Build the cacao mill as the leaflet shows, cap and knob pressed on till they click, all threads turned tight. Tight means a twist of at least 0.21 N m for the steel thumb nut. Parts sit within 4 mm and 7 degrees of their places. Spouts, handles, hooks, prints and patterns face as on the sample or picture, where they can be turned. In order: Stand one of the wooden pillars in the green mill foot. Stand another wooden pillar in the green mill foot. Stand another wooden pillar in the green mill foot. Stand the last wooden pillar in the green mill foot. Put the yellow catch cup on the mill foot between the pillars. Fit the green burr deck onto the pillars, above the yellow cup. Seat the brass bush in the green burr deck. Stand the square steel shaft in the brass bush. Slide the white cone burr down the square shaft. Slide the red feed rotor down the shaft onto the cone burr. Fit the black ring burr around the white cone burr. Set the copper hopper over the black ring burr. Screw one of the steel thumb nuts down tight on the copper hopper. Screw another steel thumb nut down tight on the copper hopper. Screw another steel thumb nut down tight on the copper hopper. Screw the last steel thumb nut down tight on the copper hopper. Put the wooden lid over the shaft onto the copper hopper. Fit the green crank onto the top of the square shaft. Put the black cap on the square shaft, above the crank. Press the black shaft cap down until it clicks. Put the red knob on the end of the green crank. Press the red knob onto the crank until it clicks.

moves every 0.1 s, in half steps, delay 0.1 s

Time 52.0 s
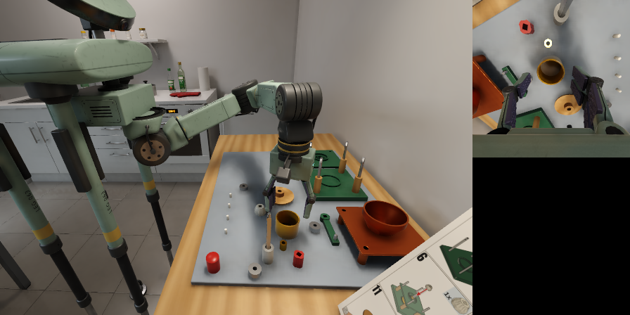C527 R528584351500600500411500545074e510536438

R502510500
R502522500
R502534500
R500540502
R500534500
R500526500
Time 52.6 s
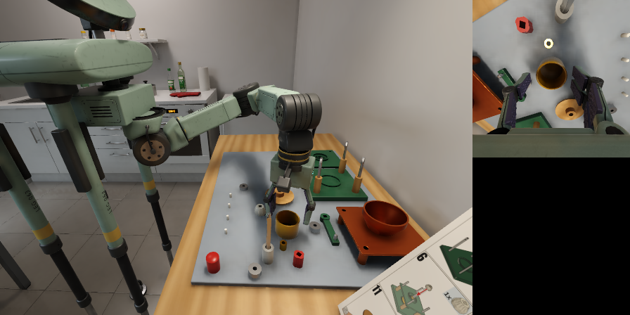C527 R529591351500600500411500545074e511540439

R500514500
hold
hold
R500498500500500500480
hold
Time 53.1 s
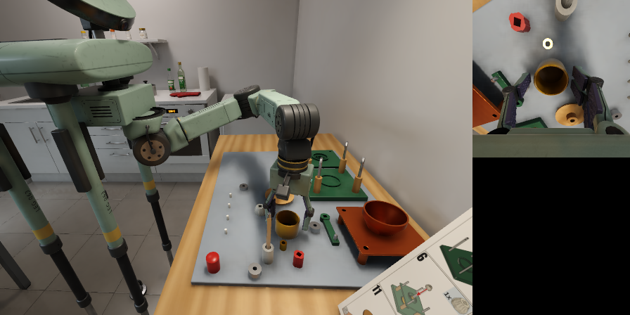C527 R529593351500600500411500545074e511540439

hold
hold
hold
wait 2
R500500500500500500495
hold
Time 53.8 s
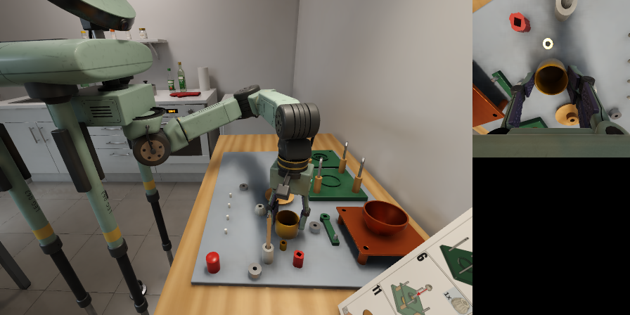C527 R529593351500600500411500545057e511540439

hold
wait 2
R500486502
R501472510
R504460536
R508456566
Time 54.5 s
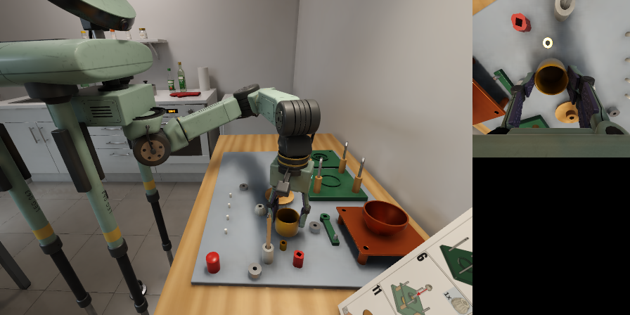C527 R529589354500600500411500545057e510538441

R511458595
R518462613
R526466616
R538466614
R553466604
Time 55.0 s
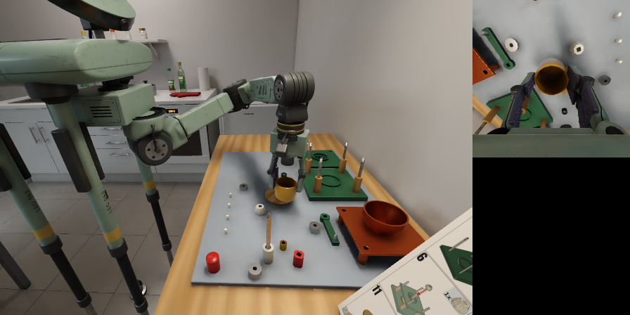C527 R534579380500600499411500545057e499538461

R568464601e466484534
R586464580e479468509
R600464561e502472484
R609468537e526486461
R609478517e536494447
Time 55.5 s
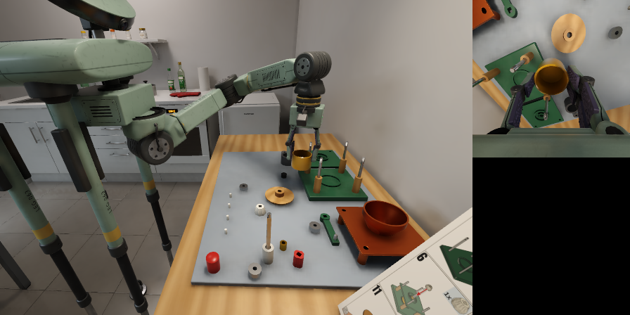C527 R554570399499600499411500545057e496534462

R593512501
R576544493
R551570492
R531574492
R513560494
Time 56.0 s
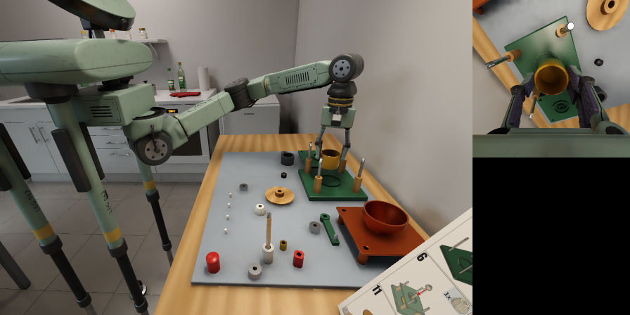C527 R573580400500600500411500545057e504539454

R505540495
R500518498
hold
R500500500
hold
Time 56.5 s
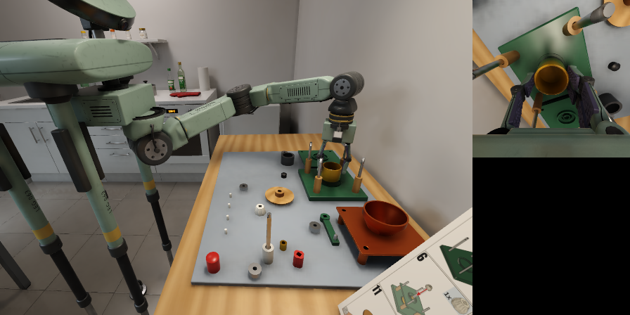C527 R574586399500600500411500545057e505542454

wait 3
R500506500
R500510498
R500516498
R500518500
R500514500
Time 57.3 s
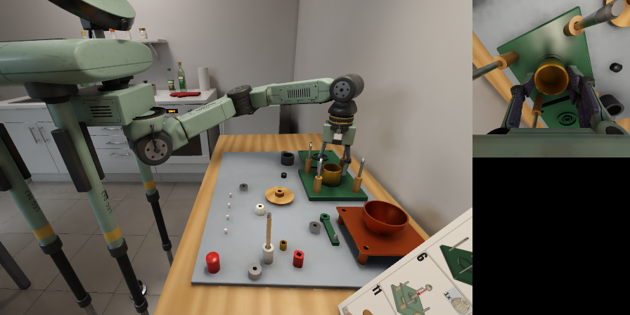C527 R574588399500600500411500545057e505543455

hold
hold
R500504500500502500510
hold
R500502500
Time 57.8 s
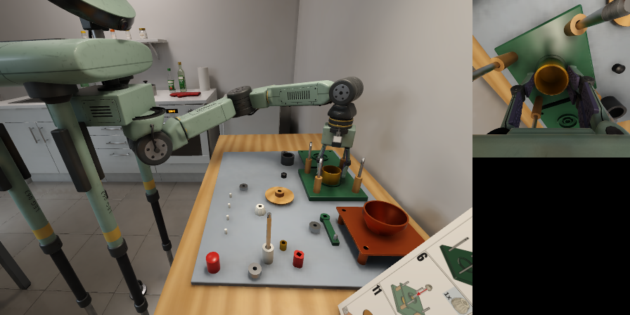C527 R574589399500600500411500545060e505544455

hold
R500488500
R500468500
R507446507
R522432517
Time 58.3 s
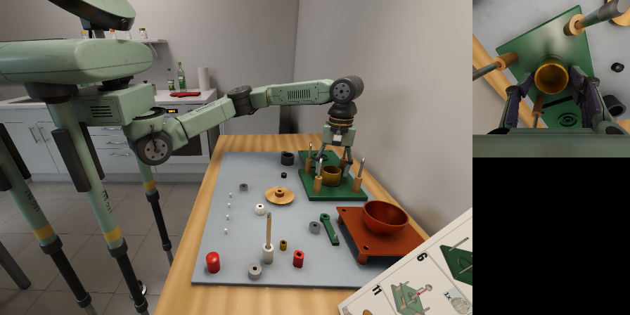C527 R574585399500600500411500545067e505541454

R539430536500500500511
R553428554
R550434566
R538440566
R523460560
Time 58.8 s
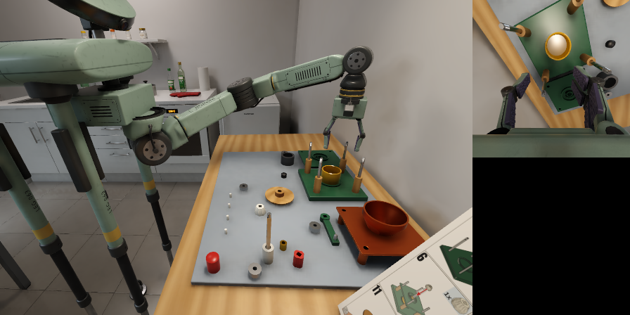C527 R585568411500600500411500545078e506534446

R510482553
R500516552
R493544559
R486568568
R479580573
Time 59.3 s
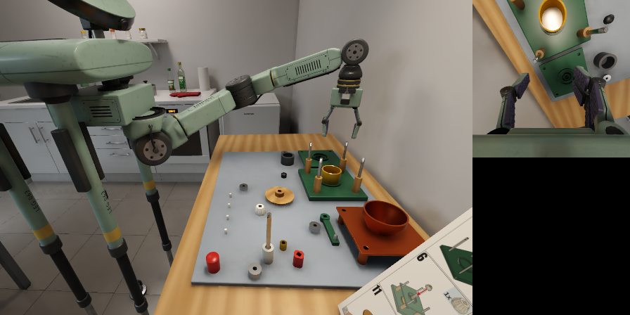C527 R585571427500600500411500545078e503536454

R476578567
R477568559
R485550540
R491538523
R497522506
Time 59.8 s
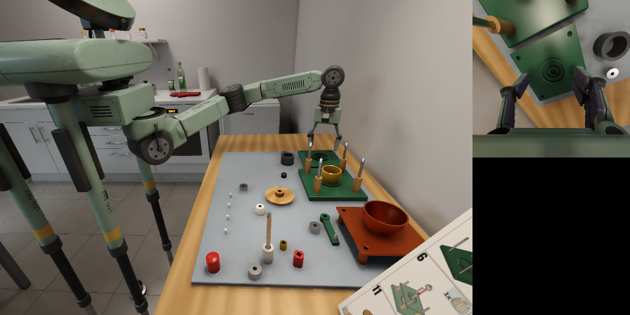C527 R581586440500600500411500546078e496544467

R498512502
hold
R500500500
hold
hold
hold
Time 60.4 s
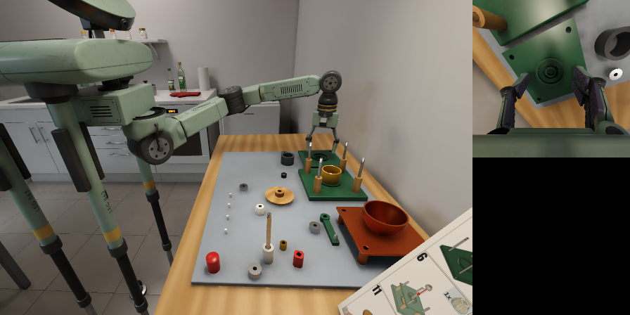C527 R580588440500600500411500545078e496545468

R502512500500498500500
R504526500
R502534500
R502528498
R500516500
hold
